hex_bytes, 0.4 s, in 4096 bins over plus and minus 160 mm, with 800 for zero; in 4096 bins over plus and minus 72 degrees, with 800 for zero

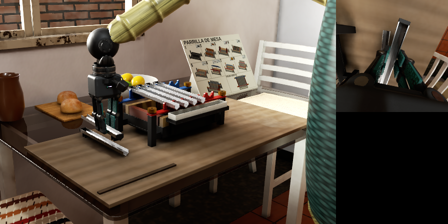R -171 392 1122, 1 100 -2, -82 0 -57, 22. Base. Camera 515, 0 30 95, 100 -2 0

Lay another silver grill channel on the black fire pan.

75D6144217E87FBA2CFFF800800800
